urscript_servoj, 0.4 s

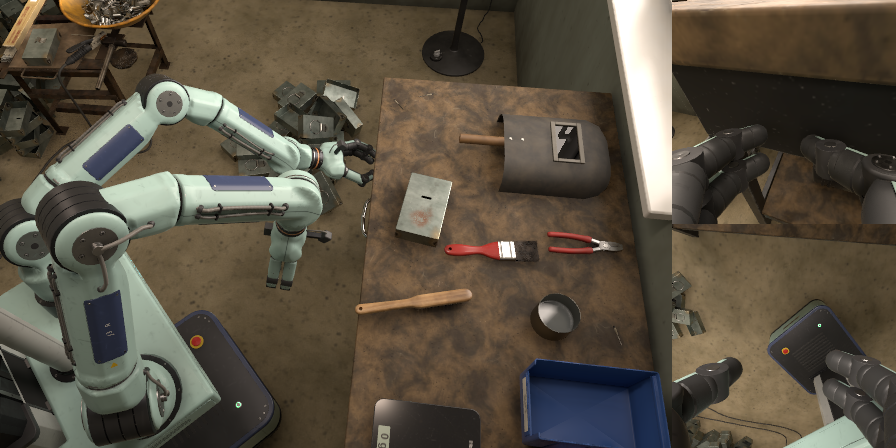R joints -64 39 -68 113 7 74 99, 466 -125 1003, -15 15 -98, -70 -71 0, 80, tips 0 -52 177, 15 50 178, -15 50 178. L joints 5 71 8 80 153 29 -117, 881 52 790, 80 -37 -47, -43 -90 0, 30, tips 0 28 177, 15 -25 178, -15 -25 179. Torso joints 493. Camera 284 -605 2083, 27 39 -88, 79 -61 -3
servoj([-1.1209, 0.6774, -1.1885, 1.9717, 0.1157, 1.2882, 1.7277]) # right
rq_move(122) # right
set_thumb([0.000, -0.052, 0.177]) # right
set_index([0.015, 0.050, 0.178]) # right
set_middle([-0.015, 0.050, 0.178]) # right
servoj([0.0809, 1.2333, 0.1372, 1.4005, 2.6728, 0.5053, -2.0424]) # left
rq_move(204) # left
set_thumb([0.000, 0.028, 0.177]) # left
set_index([0.015, -0.025, 0.178]) # left
set_middle([-0.015, -0.025, 0.179]) # left
set_torso([0.493])

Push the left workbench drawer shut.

servoj([-1.1218, 0.6758, -1.1897, 1.9702, 0.1128, 1.2919, 1.7280]) # right
rq_move(121) # right
servoj([0.0122, 1.2679, 0.0786, 1.3133, 2.6737, 0.4672, -1.9457]) # left
rq_move(199) # left
set_thumb([0.000, 0.031, 0.178]) # left
set_index([0.015, -0.024, 0.177]) # left
set_torso([0.491])
